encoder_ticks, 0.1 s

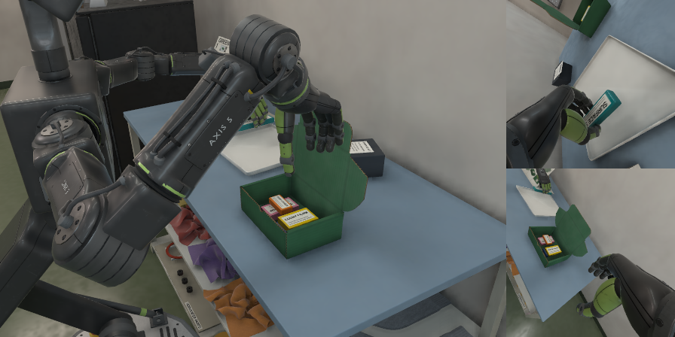R joints 101 83 -60 94 109 -93 -21, 399 -422 1123, 7 0 -100, 78 63 5, 67, tips 15 5 125, 21 88 125, 4 88 125, -12 88 122, -28 90 109. L joints 76 58 -82 57 123 -63 -96, 577 411 828, 30 7 -95, -22 98 0, 29, tips 16 -25 124, 20 -69 125, 4 -69 125, -13 -68 121, -27 -67 109. Torso joints 342. Base. Camera 147 -986 1437, 25 84 -48, 95 -31 -3
3196,2990,1370,3119,3293,990,1815,67,15,5,125,21,88,125,4,88,125,-12,88,122,-28,90,109,2910,2710,1120,2702,3449,1331,955,29,16,-25,124,20,-69,125,4,-69,125,-13,-68,121,-27,-67,109,342,0,0,2048

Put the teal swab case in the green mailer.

3196,2992,1370,3121,3294,990,1814,67,15,6,124,21,88,125,4,88,125,-12,88,122,-28,90,109,2919,2754,1098,2859,3381,1427,1121,14,16,-37,121,21,-61,123,4,-66,124,-13,-66,121,-27,-67,109,342,0,0,2048
